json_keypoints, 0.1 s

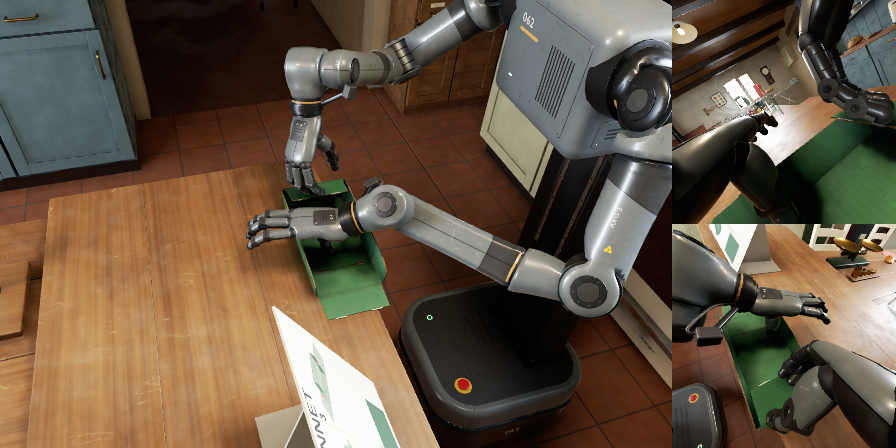R 495 -83 91, -44 -1 -90, 72 59 -36, 46, tips 17 16 124, 26 78 125, 6 77 124, -15 78 121. L 595 32 33, 39 -21 -90, -89 16 -42, 96, tips 16 37 106, 32 -130 106, 6 -131 107, -21 -131 104. Base. Camera 733 749 799, -22 -68 -70, -96 27 3
{"right": {"points": [548.8, -81.7, 198.3, 471.9, -102.1, 102.6, 519.1, -63.4, 78.9], "thumb": [16.8, 15.5, 124.0], "index": [26.4, 77.7, 124.7], "middle": [5.6, 77.4, 124.4], "ring": [-15.4, 78.3, 120.9]}, "left": {"points": [548.8, 57.0, 140.7, 543.6, 41.3, 8.5, 647.1, 22.7, 57.4], "thumb": [16.2, 37.0, 106.0], "index": [31.8, -130.0, 106.3], "middle": [5.6, -131.3, 107.5], "ring": [-20.5, -130.8, 104.0]}, "base": [0.0, 0.0, 0.000]}

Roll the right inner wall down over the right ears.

{"right": {"points": [550.9, -83.9, 194.1, 473.8, -104.3, 98.6, 521.0, -65.5, 74.7], "thumb": [16.7, 15.7, 124.0], "index": [26.3, 77.9, 124.9], "middle": [5.6, 78.6, 124.5], "ring": [-15.5, 78.7, 120.9]}, "left": {"points": [545.3, 58.5, 128.5, 544.5, 41.8, -3.7, 646.5, 24.5, 48.7], "thumb": [19.2, 38.0, 106.0], "index": [31.9, -129.3, 107.2], "middle": [5.6, -131.4, 107.4], "ring": [-20.3, -130.9, 103.9]}, "base": [-0.1, 0.0, 0.000]}
